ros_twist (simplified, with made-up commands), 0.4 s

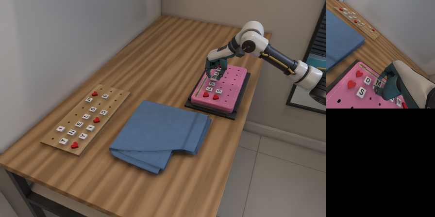R 530 -585 101, 2 0 -100, 98 -17 2, 11, tips 15 28 125, 15 62 126, 7 45 62, -10 42 56, -22 42 51. Base. Camera 544 350 710, 15 -74 -65, -98 -20 0

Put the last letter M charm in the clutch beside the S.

twist: {linear: {x: 0.004, y: -0.004, z: -0.005}, angular: {x: 0.00, y: 0.00, z: 0.00}}
gripper: {position: 0.000}
thumb: {thumb_x: 0.000, thumb_y: 0.000, thumb_z: 0.000}
index: {index_x: 0.000, index_y: 0.000, index_z: 0.000}
middle: {middle_x: 0.000, middle_y: 0.000, middle_z: 0.000}
ring: {ring_x: 0.000, ring_y: 0.000, ring_z: 0.000}
little: {little_x: 0.000, little_y: 0.000, little_z: 0.000}
cmd_vel: {linear: {x: -0.036, y: 0.028}, angular: {z: -0.098}}
